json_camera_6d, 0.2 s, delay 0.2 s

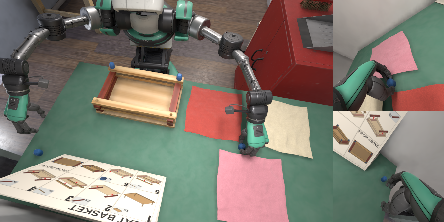R -496 45 670, -2 46 89, -25 86 -45, 45, tips 15 17 124, 24 77 126, 6 77 125, -10 40 66, -21 39 59. L 312 142 708, -1 49 87, -16 -86 48, 20, tips 15 -29 124, 23 -63 126, 7 -64 125, -10 -41 58, -21 -40 53. Base. Camera 1511, 1 -48 -88
{"right": {"position": [-0.496, 0.045, 0.670], "rotation": [0.969, 0.227, -0.101, -0.248, 0.857, -0.452], "gripper": 0.045, "thumb": [0.015, 0.017, 0.124], "index": [0.024, 0.077, 0.126], "middle": [0.006, 0.077, 0.125], "ring": [-0.010, 0.040, 0.066], "little": [-0.021, 0.039, 0.059]}, "left": {"position": [0.312, 0.142, 0.708], "rotation": [-0.987, 0.133, -0.087, -0.158, -0.864, 0.478], "gripper": 0.020, "thumb": [0.015, -0.029, 0.124], "index": [0.023, -0.063, 0.126], "middle": [0.007, -0.064, 0.125], "ring": [-0.010, -0.041, 0.058], "little": [-0.021, -0.040, 0.053]}, "base": [0.000, 0.000, 0.000]}

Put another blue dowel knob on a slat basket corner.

{"right": {"position": [-0.496, 0.044, 0.670], "rotation": [0.969, 0.226, -0.100, -0.246, 0.857, -0.452], "gripper": 0.045, "thumb": [0.015, 0.017, 0.124], "index": [0.024, 0.077, 0.126], "middle": [0.006, 0.078, 0.125], "ring": [-0.010, 0.040, 0.065], "little": [-0.021, 0.040, 0.059]}, "left": {"position": [0.307, 0.127, 0.687], "rotation": [-0.987, 0.133, -0.087, -0.158, -0.864, 0.478], "gripper": 0.005, "thumb": [0.016, -0.036, 0.122], "index": [0.023, -0.060, 0.124], "middle": [0.006, -0.061, 0.124], "ring": [-0.010, -0.043, 0.056], "little": [-0.021, -0.041, 0.051]}, "base": [0.000, 0.000, 0.000]}
